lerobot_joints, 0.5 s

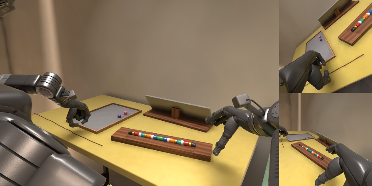R joints 48 53 -10 91 102 -73 -12, 546 -292 134, 1 58 -81, 81 47 34, 96, tips 15 -12 123, 21 106 124, 4 106 125, -13 107 122, -28 104 102. L joints 89 64 -81 131 50 -80 73, 466 228 45, 0 0 -100, -100 -5 0, 7, tips 18 -31 106, 18 -63 108, 6 -43 74, -10 -40 66, -22 -39 60. Torso joints 170. Base. Camera -7 -450 407, 76 59 -27, 61 -79 0
{"right_j1.pos": 47.6, "right_j2.pos": 52.8, "right_j3.pos": -9.5, "right_j4.pos": 90.9, "right_j5.pos": 101.9, "right_j6.pos": -73.1, "right_j7.pos": -12.0, "right_grip.pos": 100, "right_thumb_x.pos": 15.0, "right_thumb_y.pos": -12.1, "right_thumb_z.pos": 123.1, "right_index_x.pos": 21.1, "right_index_y.pos": 105.7, "right_index_z.pos": 124.2, "right_middle_x.pos": 4.0, "right_middle_y.pos": 106.3, "right_middle_z.pos": 125.3, "right_ring_x.pos": -12.5, "right_ring_y.pos": 106.7, "right_ring_z.pos": 121.6, "right_little_x.pos": -28.1, "right_little_y.pos": 104.4, "right_little_z.pos": 102.2, "left_j1.pos": 89.4, "left_j2.pos": 63.6, "left_j3.pos": -81.4, "left_j4.pos": 131.3, "left_j5.pos": 50.0, "left_j6.pos": -80.0, "left_j7.pos": 72.7, "left_grip.pos": 7, "left_thumb_x.pos": 17.5, "left_thumb_y.pos": -31.1, "left_thumb_z.pos": 106.2, "left_index_x.pos": 18.2, "left_index_y.pos": -62.8, "left_index_z.pos": 108.1, "left_middle_x.pos": 6.4, "left_middle_y.pos": -43.5, "left_middle_z.pos": 74.4, "left_ring_x.pos": -9.6, "left_ring_y.pos": -40.3, "left_ring_z.pos": 65.7, "left_little_x.pos": -21.7, "left_little_y.pos": -38.8, "left_little_z.pos": 59.6, "t1.pos": 169.5, "forward.pos": 0.0, "left.pos": 0.0, "turn_left.pos": 0.0}

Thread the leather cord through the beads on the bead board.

{"right_j1.pos": 47.4, "right_j2.pos": 52.8, "right_j3.pos": -9.4, "right_j4.pos": 91.0, "right_j5.pos": 101.9, "right_j6.pos": -73.1, "right_j7.pos": -12.0, "right_grip.pos": 100, "right_thumb_x.pos": 14.9, "right_thumb_y.pos": -12.0, "right_thumb_z.pos": 123.1, "right_index_x.pos": 21.1, "right_index_y.pos": 105.6, "right_index_z.pos": 124.3, "right_middle_x.pos": 3.9, "right_middle_y.pos": 106.3, "right_middle_z.pos": 125.3, "right_ring_x.pos": -12.6, "right_ring_y.pos": 106.7, "right_ring_z.pos": 121.6, "right_little_x.pos": -28.2, "right_little_y.pos": 104.3, "right_little_z.pos": 102.2, "left_j1.pos": 86.4, "left_j2.pos": 44.5, "left_j3.pos": -85.8, "left_j4.pos": 128.6, "left_j5.pos": 41.5, "left_j6.pos": -89.2, "left_j7.pos": 85.8, "left_grip.pos": 8, "left_thumb_x.pos": 17.5, "left_thumb_y.pos": -30.9, "left_thumb_z.pos": 106.2, "left_index_x.pos": 18.2, "left_index_y.pos": -62.8, "left_index_z.pos": 108.0, "left_middle_x.pos": 6.4, "left_middle_y.pos": -44.0, "left_middle_z.pos": 73.9, "left_ring_x.pos": -9.6, "left_ring_y.pos": -40.3, "left_ring_z.pos": 65.6, "left_little_x.pos": -21.5, "left_little_y.pos": -38.8, "left_little_z.pos": 59.6, "t1.pos": 170.2, "forward.pos": 0.1, "left.pos": 0.1, "turn_left.pos": 0.0}
